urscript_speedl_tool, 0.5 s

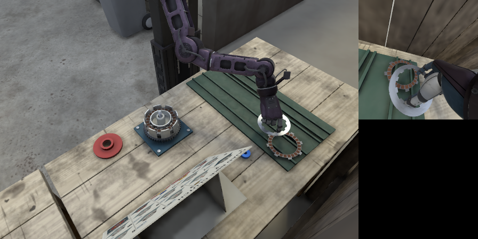R 295 706 536, 15 99 3, 11 1 -99, 42, tips 14 1 106, 18 77 106, 5 34 54, -8 32 50, -18 32 46. Base. Camera 792, -4 78 62, 100 5 0

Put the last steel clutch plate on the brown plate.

speedl(in_tool([-0.154, 0.030, -0.115, 0.08, -0.01, -0.58]), a=5)
rq_move(51)
set_thumb([0.000, 0.000, 0.000])
set_index([0.000, 0.000, 0.000])
set_middle([0.000, 0.000, 0.000])
set_ring([0.000, 0.000, 0.000])
set_little([0.000, 0.000, 0.000])
set_base([0.000, 0.000, 0.000])
